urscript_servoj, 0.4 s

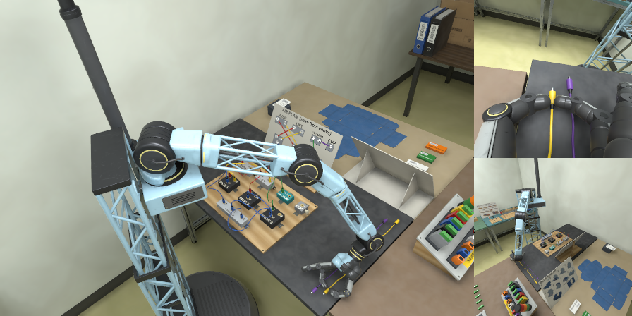R joints 19 99 -9 52 -18 74 -124, 536 -355 11, -75 -18 -63, -35 92 15, 5, tips 0 -16 158, 30 118 163, 0 12 160, -30 120 161. Torso joints 848. Camera 100 -960 1393, 17 74 -66, 94 -32 -11
servoj([0.3364, 1.7364, -0.1612, 0.9009, -0.3176, 1.2828, -2.1632])
rq_move(246)
set_thumb([0.000, -0.016, 0.158])
set_index([0.030, 0.118, 0.163])
set_middle([0.000, 0.012, 0.160])
set_ring([-0.030, 0.120, 0.161])
set_torso([0.848])

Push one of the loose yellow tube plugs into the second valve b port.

servoj([0.3401, 1.6489, -0.1611, 1.0139, -0.2897, 1.2388, -2.0990])
rq_move(255)
set_thumb([0.000, -0.010, 0.154])
set_index([0.030, 0.105, 0.171])
set_middle([0.000, 0.001, 0.153])
set_ring([-0.030, 0.107, 0.170])
